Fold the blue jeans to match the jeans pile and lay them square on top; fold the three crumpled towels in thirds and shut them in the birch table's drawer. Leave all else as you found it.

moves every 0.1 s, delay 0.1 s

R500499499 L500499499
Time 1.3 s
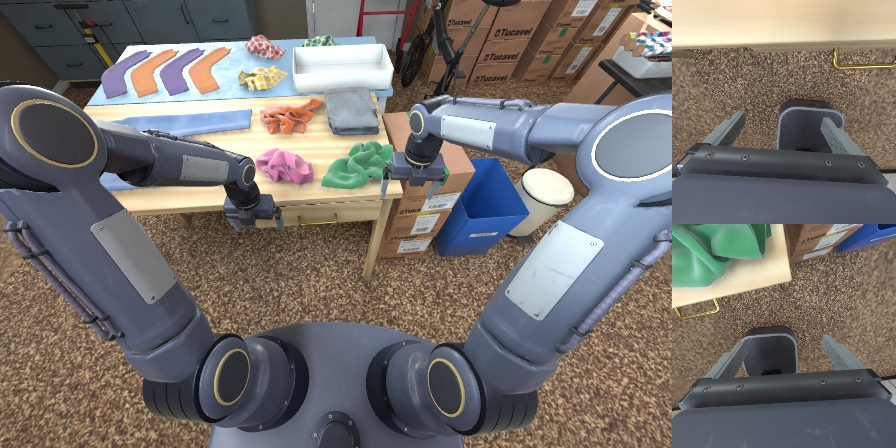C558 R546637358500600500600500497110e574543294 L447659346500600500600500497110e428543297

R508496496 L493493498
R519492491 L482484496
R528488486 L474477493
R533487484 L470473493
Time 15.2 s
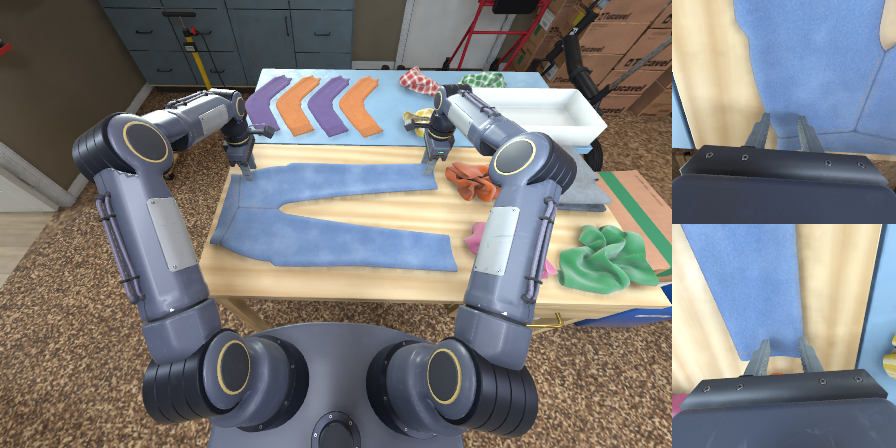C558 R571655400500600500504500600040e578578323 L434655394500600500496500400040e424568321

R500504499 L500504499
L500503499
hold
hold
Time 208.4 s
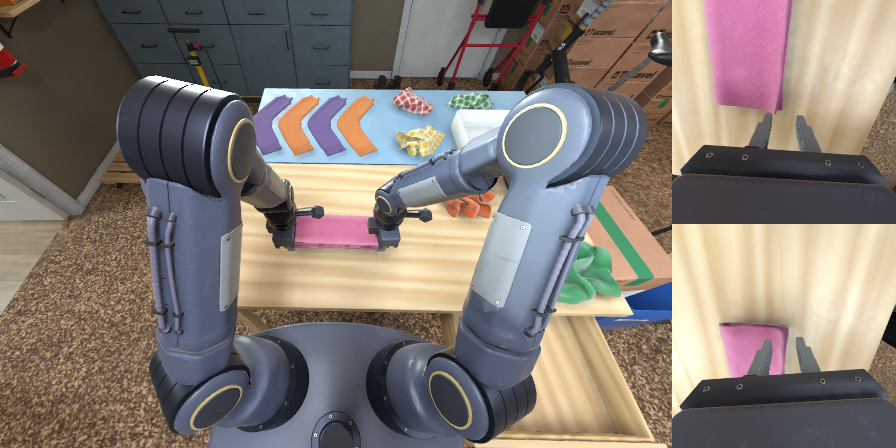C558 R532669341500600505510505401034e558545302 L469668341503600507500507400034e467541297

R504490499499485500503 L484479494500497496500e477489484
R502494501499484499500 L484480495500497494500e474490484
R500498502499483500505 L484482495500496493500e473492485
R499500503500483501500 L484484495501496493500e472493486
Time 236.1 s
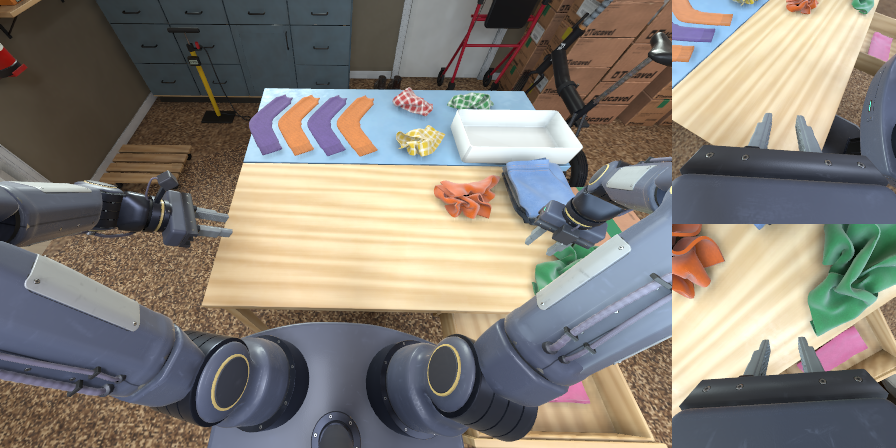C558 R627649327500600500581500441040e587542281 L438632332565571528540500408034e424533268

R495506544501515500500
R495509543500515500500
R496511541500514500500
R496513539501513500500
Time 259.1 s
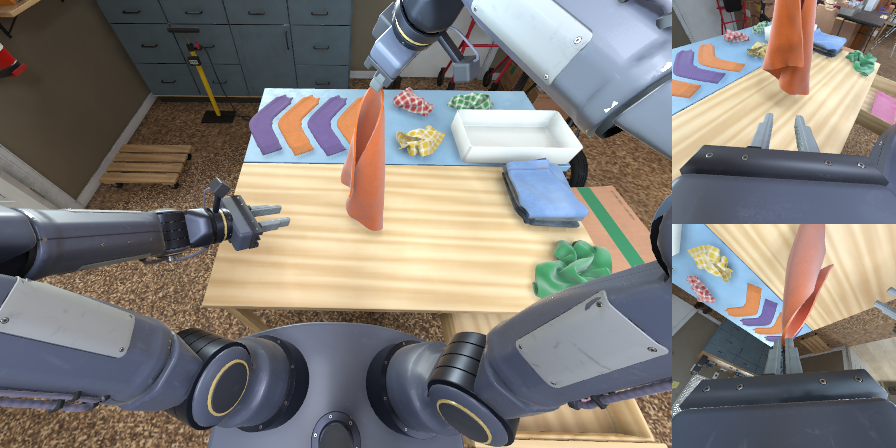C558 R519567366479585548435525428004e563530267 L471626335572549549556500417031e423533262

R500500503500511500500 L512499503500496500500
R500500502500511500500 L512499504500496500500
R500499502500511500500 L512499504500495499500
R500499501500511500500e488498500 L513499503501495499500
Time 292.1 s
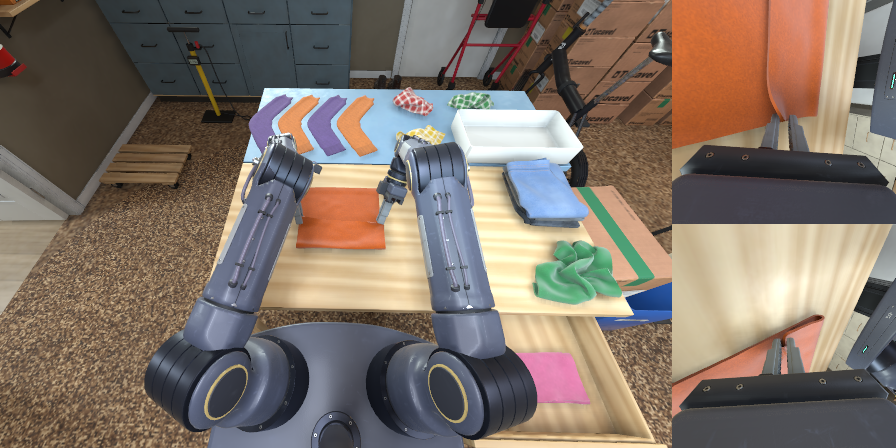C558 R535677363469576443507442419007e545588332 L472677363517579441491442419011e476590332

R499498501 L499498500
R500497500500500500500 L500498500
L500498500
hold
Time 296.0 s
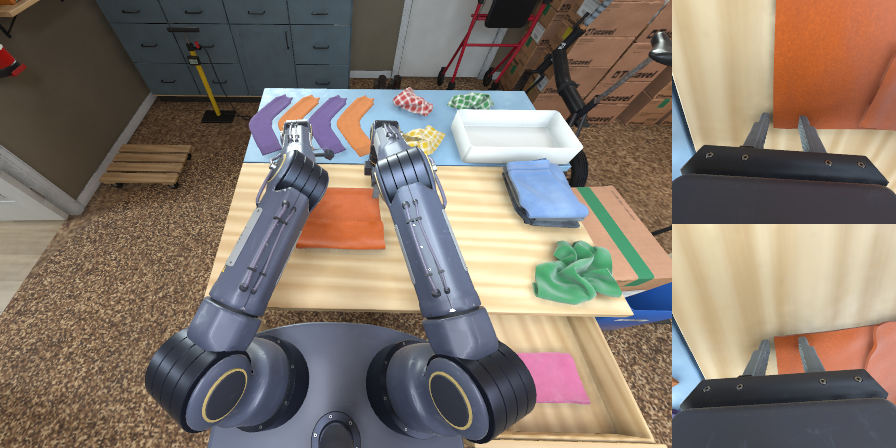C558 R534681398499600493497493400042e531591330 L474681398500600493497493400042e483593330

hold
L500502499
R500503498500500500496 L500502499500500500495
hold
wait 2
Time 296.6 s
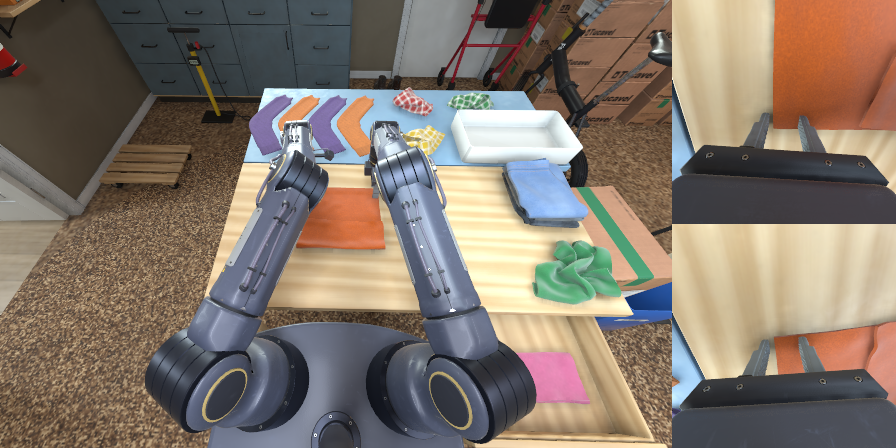C558 R534682398500600494497494400042e531590330 L474681398500600493497493400042e483593330

hold
hold
R500503498499500500494 L499502498500500500495
R500502497 L499502497499500500500
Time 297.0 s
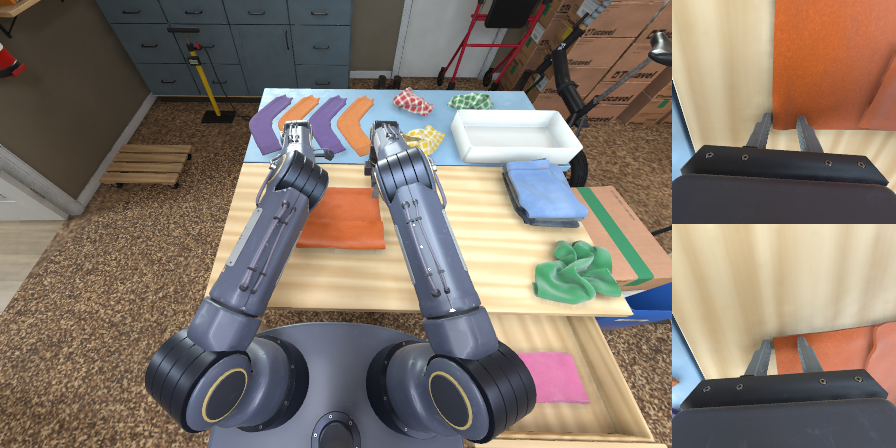C558 R534682398499600493497493400039e531590330 L474681399500600493497493400037e483593330

R500502496499500500495 L499502496499500500495
R500503495 L499502496499500500500
R500503495499501500495 L500502495499500500495
R500502495498501500500 L499502495498500500500
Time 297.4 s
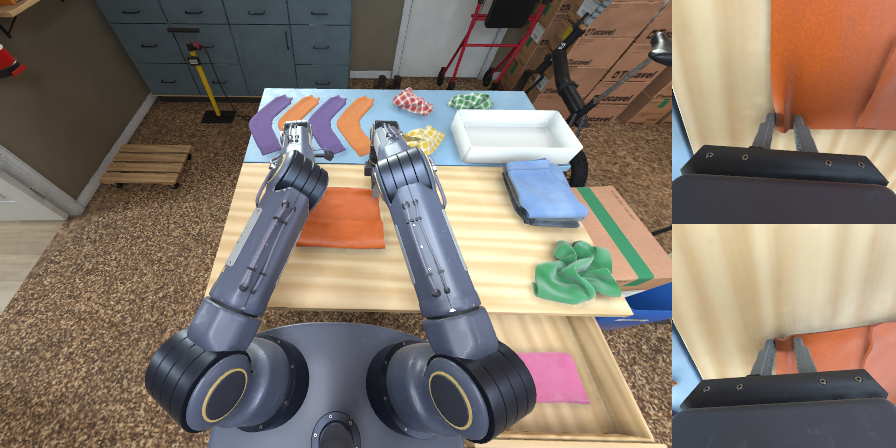C558 R534681397499600492497492400028e531590330 L474681398500600492497492400027e482593330

R500502496498500500495 L499502496498500500496
R500503495 L499502496
R500503495499500500495 L499502495499500501495
R500502495 L499502495
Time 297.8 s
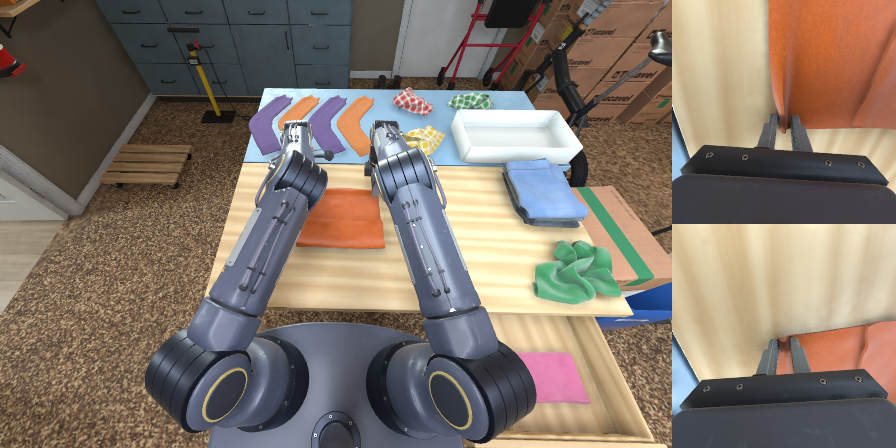C558 R534681396499599490497490401018e531591330 L474681397500599490497490401018e482593330

R500503496498500500497 L499503496499500500496
R500503495 L499502495498500500500
R500503495499500500497 L499502496498500500497
R500502495 L499502496
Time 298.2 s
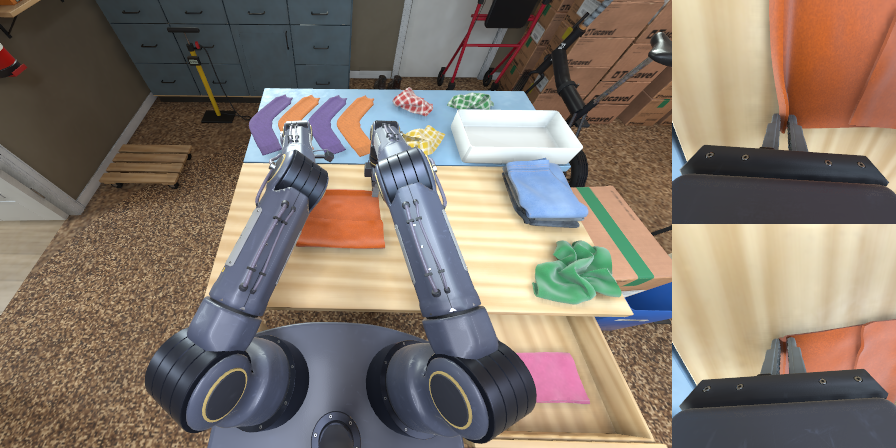C558 R534681395499599488497488401010e531591330 L474681395499599488497488401010e482593330

R500502496499501499500 L499502496499500500500
hold
R500503497499500500500
hold
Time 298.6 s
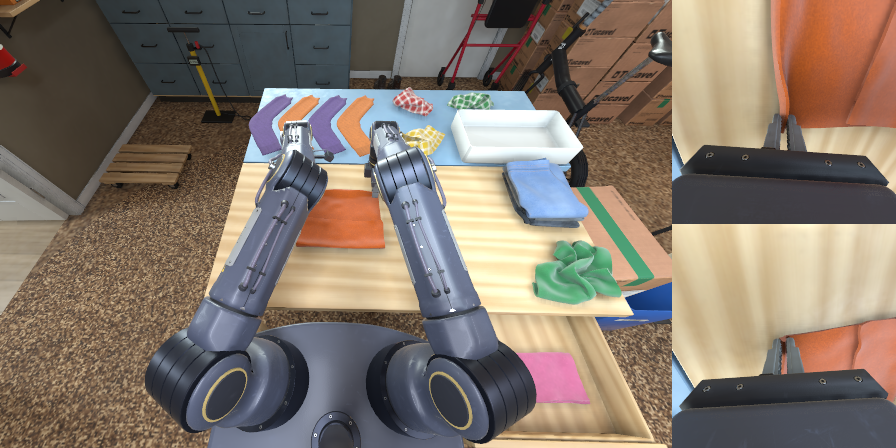C558 R534681394500599487496487401007e531591330 L474681395500599486497486401008e482593330

R500502498
L499503498
R500503497
hold
L499502498
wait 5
R500502498
hold
R500503498
hold
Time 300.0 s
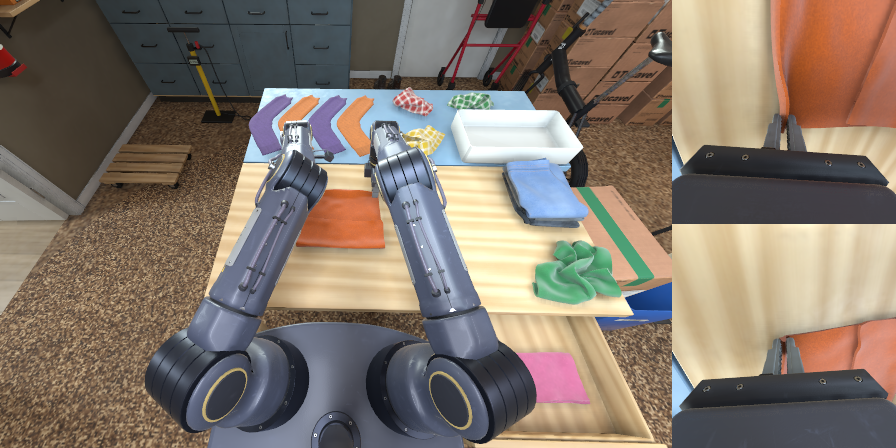C558 R534681394499599486496486401007e531591330 L474681395500599486497486401008e482593330

L499503498
hold
hold
hold
L499502498
hold
hold
hold
hold
hold
hold
hold
L499503498
hold
hold
L499502498
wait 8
L499503498
hold
hold
L499502498
hold
hold
hold
hold
hold
hold
hold
L499503498
hold
hold
L499502498
hold
hold
hold
R500496495502500500500 L499495495502500500500
R500488492504500500500 L500488492504500500500
R500483490505500499500 L500483491505500500500
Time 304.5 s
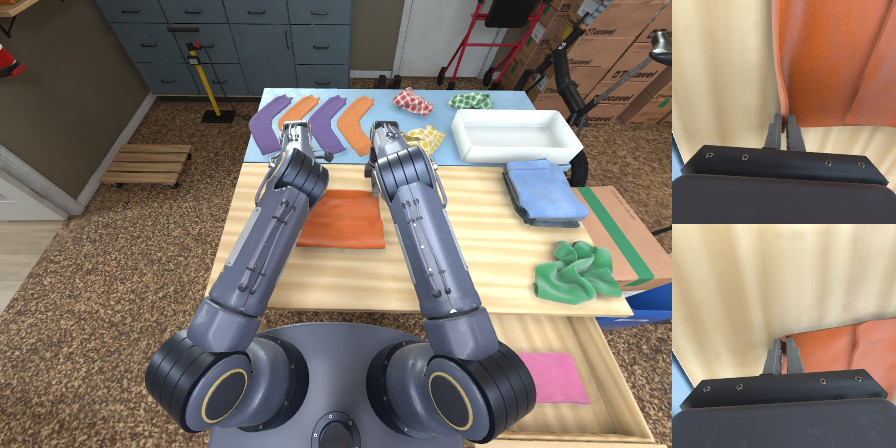C558 R534681393499599487496487401007e531589329 L473681394500599487497487401007e483591329

R500482489505500499500 L500482491505500500500
R500483489505499500500 L499483490505500500500
R500483488506499500500 L500483488506500500500
R500483486508500500500 L500483487507500500500
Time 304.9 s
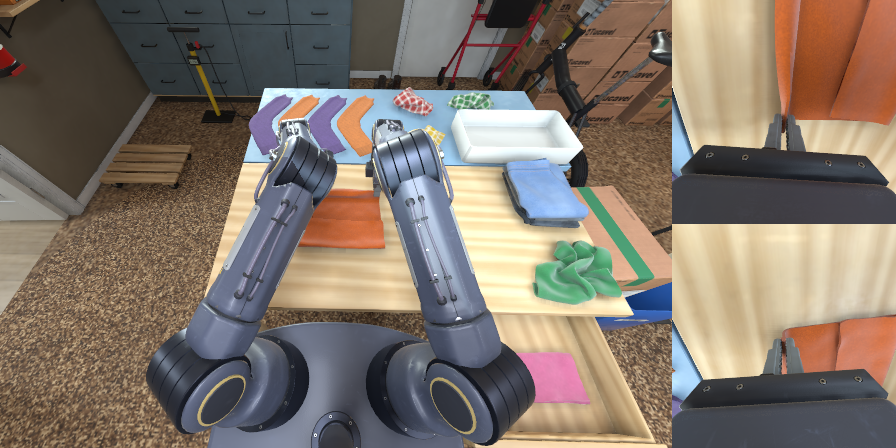C558 R534674389500600495497495400006e528577324 L473674390500600495496495400006e486580324

R500483484509500499500 L500483485508500500500e511476479
R500485483509500499500 L500485483509500500500
R500487481509500500500 L500487481509500500500
R500489479508500500500 L500490480508500500500
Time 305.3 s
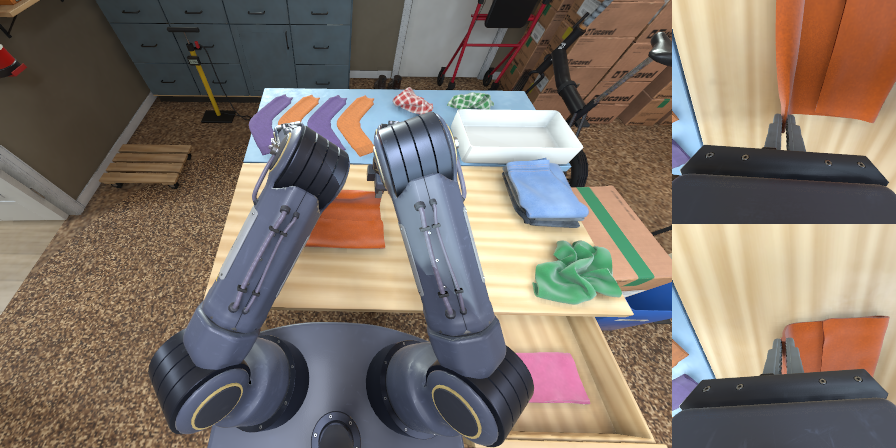C558 R534666382500600509497509400006e526563315 L474666383501600509496509400006e491568314

R500491478508500499500 L500491479508500500500
R500494477507500499500 L500493479508500500500
R500496476507500500500 L500495478508500500500
R500498477507500500500 L500499478507500500500e499485483
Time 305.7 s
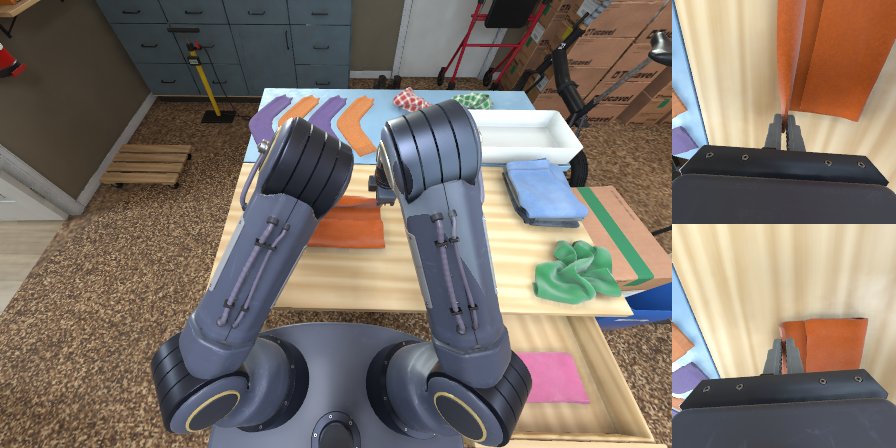C558 R534663374501598520497520402006e526552305 L473663375501598520497520402006e491557304

R500501477506500500500 L499502477506500500500e498487486
R499505477506500500500 L499505478505500500500
R499508477506500500500 L500508478505500500500
R500509480505500499500 L500510480505500500500
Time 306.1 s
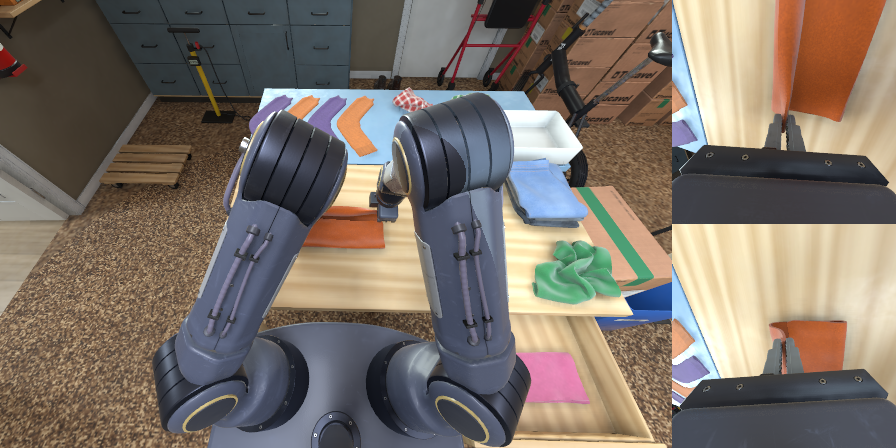C558 R533665363501595531497531405006e527546298 L473665365501595530497530405006e489551298

R500511481504500499500 L499511481505500500500
R500513483504500500500 L500512484504500500500
R500514485504501500500 L500514486503500500500
R500514486503500500500 L500514486503500500500
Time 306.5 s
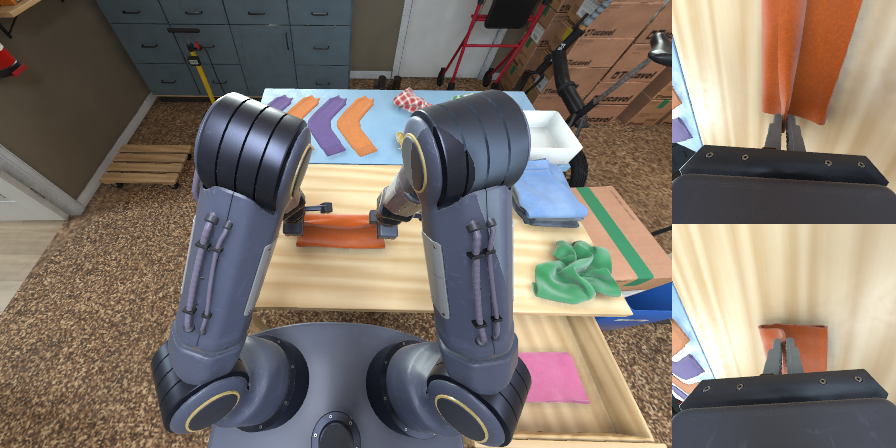C558 R534670355501593537497537407006e530545298 L473670358501593537496537407006e481547298

R499513486502500500500 L499513486503500500500
R500513486502500500500 L499513487
R500511488 L499511489502500499500
R500507492 L500506493
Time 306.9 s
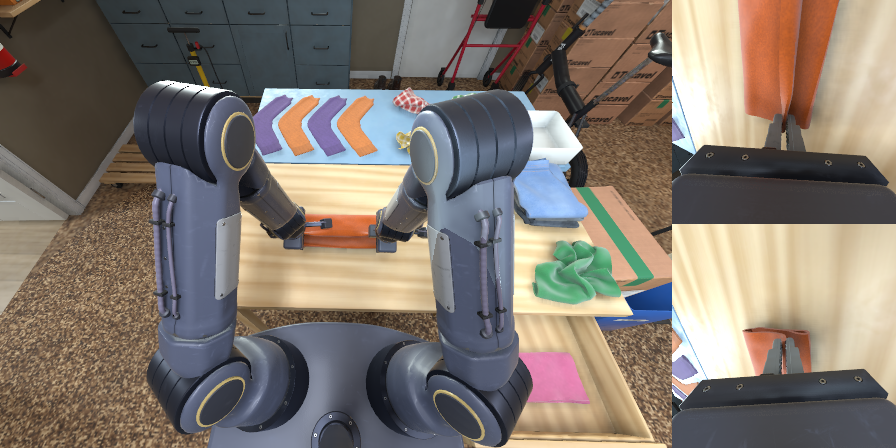C558 R534676349502592540497540408006e533547302 L473676352501592540497540408006e464547307

L500501498
hold
hold
R500498499499500500500 L500499498498500501500
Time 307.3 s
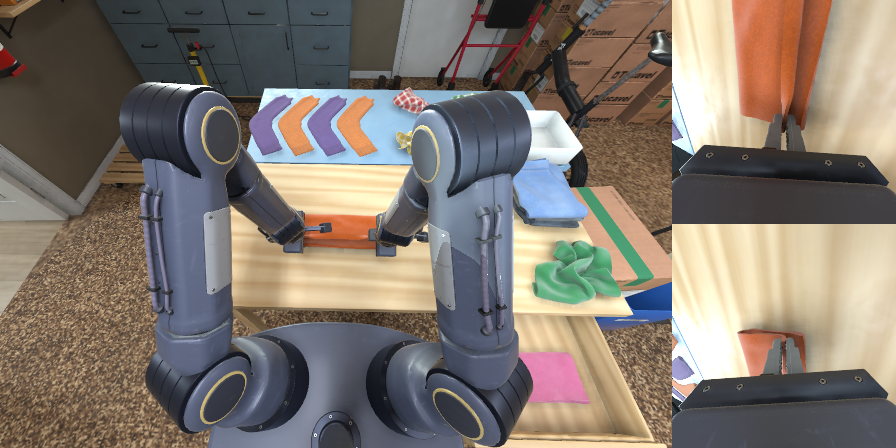C558 R533677348502592540497540408006e534548304 L473677351501591541497541409006e459548309

R500497498498500501511 L500499497497501501511
R501497498497500501500 L501498497496501500500
R500498498496500500520 L500498498496500500520
R500498497496500500500 L501498498496500500500
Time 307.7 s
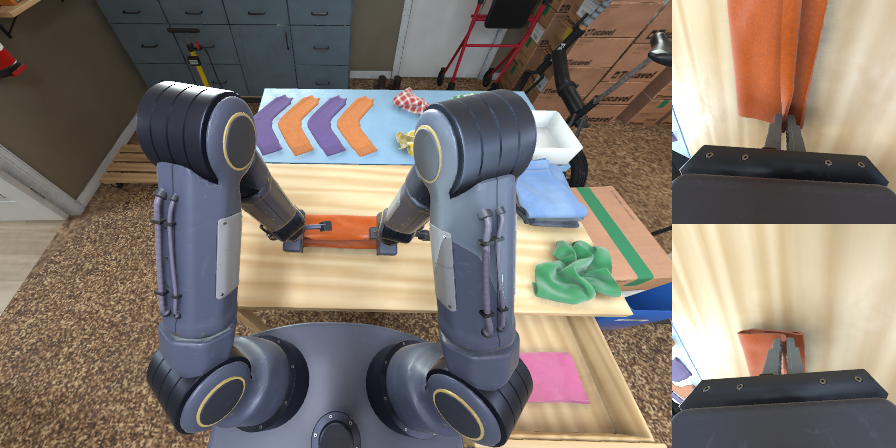C558 R534677348501593537497537407014e534547303 L473677350501593536496536407006e464547307

R500497497496500500513 L501498497496500500528e534502487
R500497497496500500500 L501497497496500500500e535504487
R500498498496501500500 L501497498497500500500e528504490
R500499499 Le516503495
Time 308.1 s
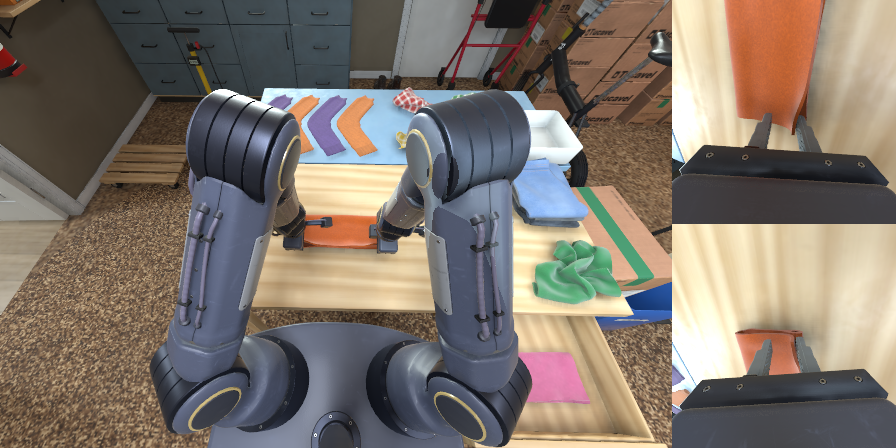C558 R533675347501595531497531405034e532547301 L473676349501595530496530405034e477548302

L499499499e506502499
Le501501500
Le500501501
Le501501501
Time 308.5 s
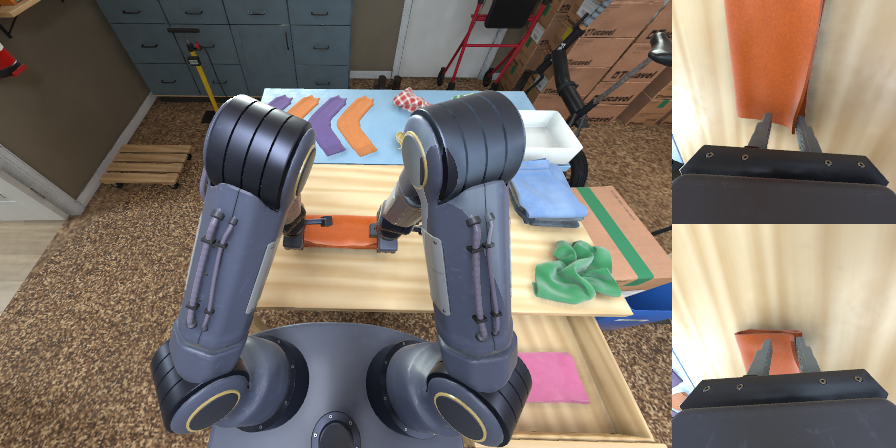C558 R534676347501596530496530405034e531547300 L473675349501596529496530405034e481548300

Le501501501
Le500501500
Le500501500
Le501501501
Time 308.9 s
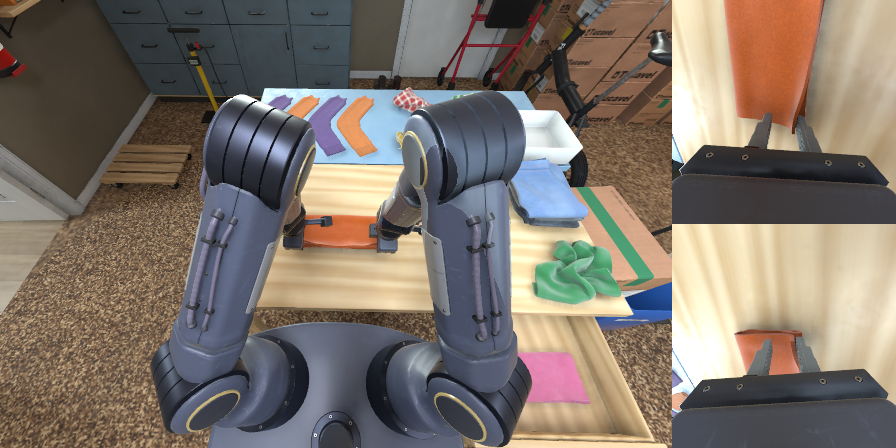C558 R534675347501596530496530405034e531547300 L473675349501596530496530405034e481548300

Le501501501
Le500501501
Le500501501
Le501501501
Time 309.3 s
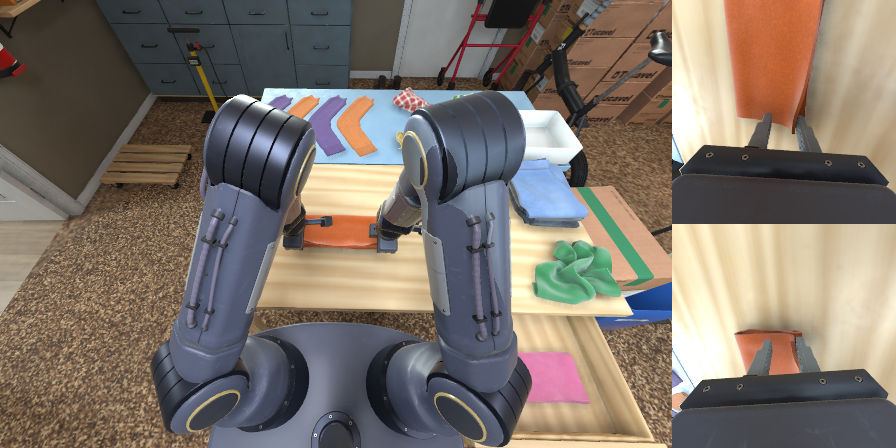C558 R534676347501596530496530405034e531547300 L473676349501596529496529405034e481548300

Le501501500
R500499498 L500499498
R499498489498499500500 L500498489497500500500
R499497480495499500500 L499497480495499500500
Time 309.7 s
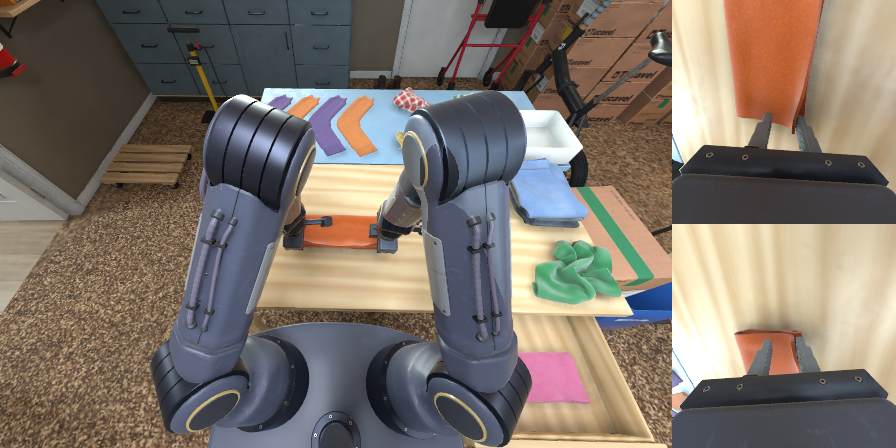C558 R534675346501596529496529404034e531547300 L473675349501596529496529404034e482548300

R499495478495500500500 L499495478495499500500
R499492480495500500500 L497492480494500500500
R500487482494500500500 L496488482494500500500
R502485484495500500500 L495485485495500501500
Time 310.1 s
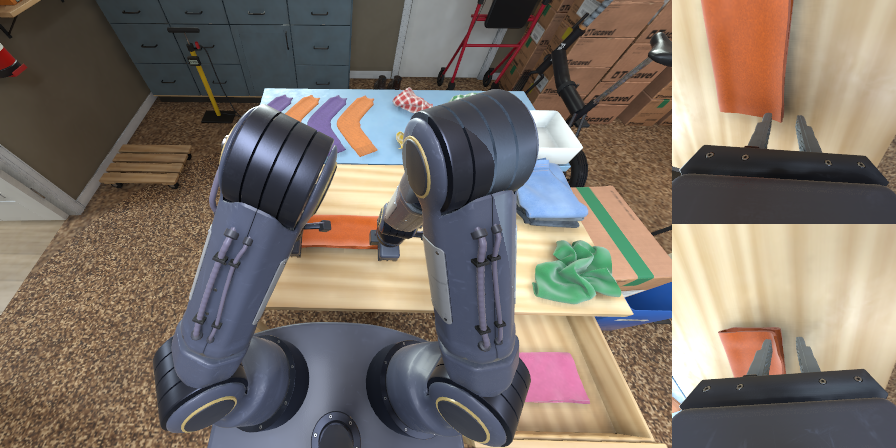C558 R533673337501598521497521402034e529544295 L472673340501598520497520402034e487547294

R501490490497500500500 L497489490
L499497497499500500500
L500500500
hold
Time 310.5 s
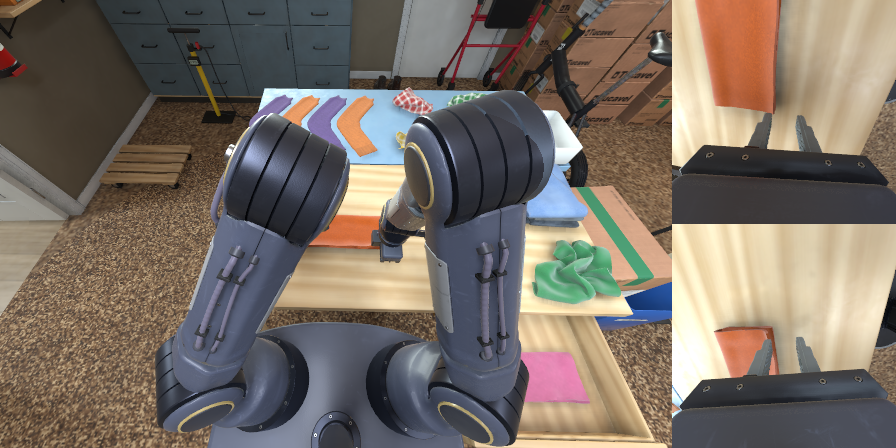C558 R533669334501598518497518402034e528541290 L471669337500599517497517401034e489545289

R500498499500499500500 L499498499500500499500e502501500
R500495501500495500500 L496495498500498496500e491495502
R500493504499490500503 L493491497499495493497e478489504
R500493505499487500500 L491488497498494491500e472488504
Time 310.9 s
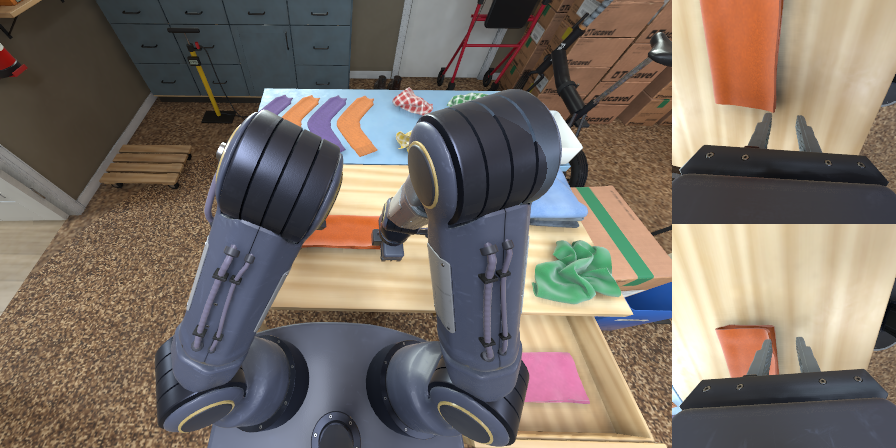C558 R534668335500599517502517402034e529541290 L470668337504599516500516401034e488545289

R500493505499486499505 L490487497498494490500e471489502
R500493505499486499500 L490487496498494489500e470490501
R500492507499485500500 L489486496498494488500e470490501
R501493507498484500500 L489486497498493488500e471491500
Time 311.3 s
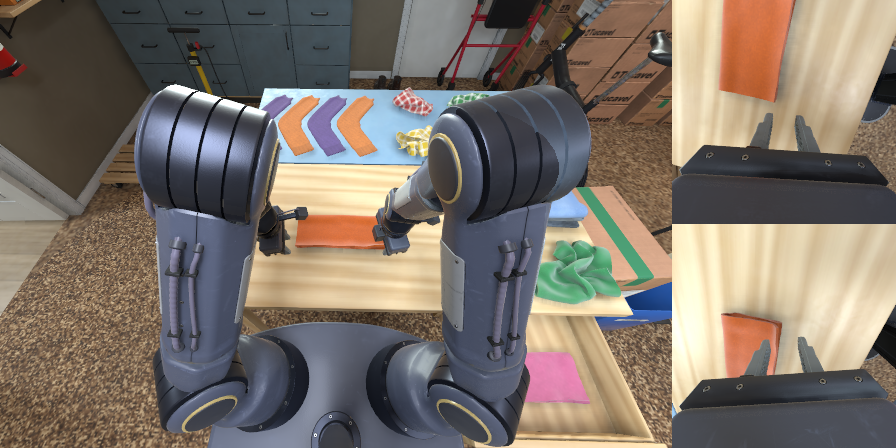C558 R534665338497599515524515404039e533539290 L466662335519597514511512401031e475539290

R501495506498484499503 L490486497498493489497
R500496506499484499500 L489485496498493488500
R500496507499484500500 L488485496498493488500
R500498508499483500500 L488485497498493488500
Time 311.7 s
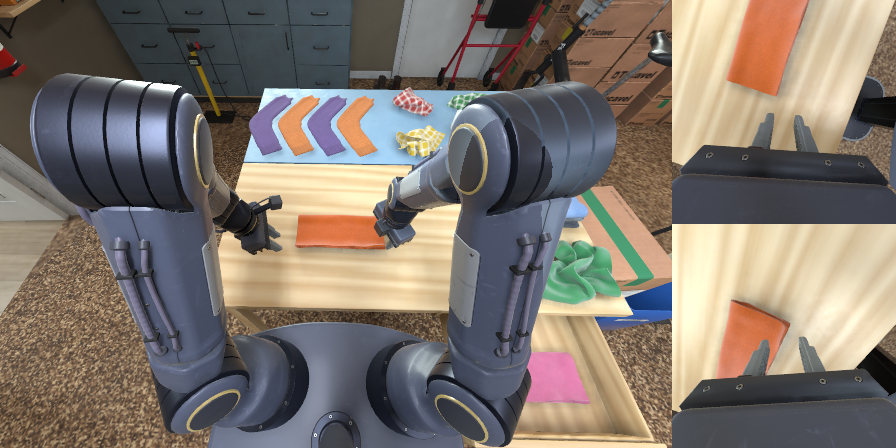C558 R534663341495599511547513413042e538539292 L461656334535593514524506403028e462536289

R501499508499483500504 L488485498498494489500
R501500509499483500500 L487485498499496491500
R500500510500482500500 L487485498501497493500
R500502512500482501500 L487486498502498494500e486497493
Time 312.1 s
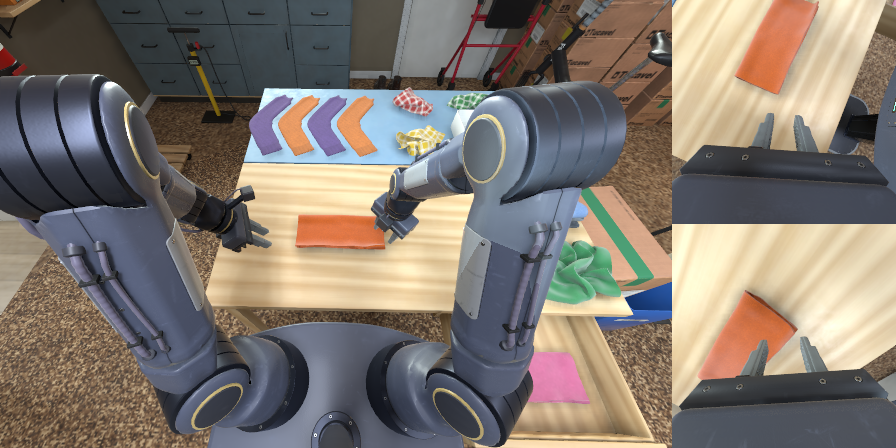C558 R534663345492599508568511428046e544540295 L455650334547587516532500405028e451534287

R500503512500482501500 L487486498502498495500e488498493
R500504513500482501500 L488487498502498495500e487498493
R499505512500483501504 L488487498502498494497e486499493
R499506511501484501500 L488487498502498495500e487499494
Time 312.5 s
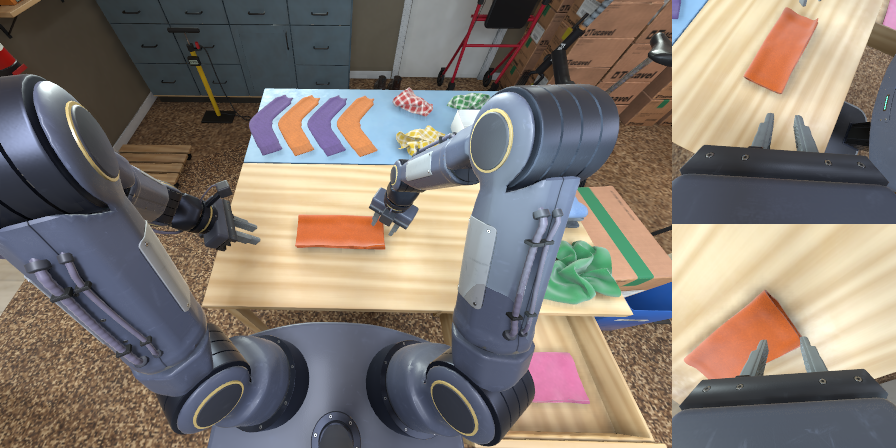C558 R534665351489599505585512449046e548544301 L450644333554582520535500406028e445533283

R499507510501484501505 L488487498502499495500e488499494
R500508508500484501500 L488487498502499495500e489500495
R500509506500485500500 L488488499502498495500e490500494
R499509504500486500500 L489488498502498496500e491500495
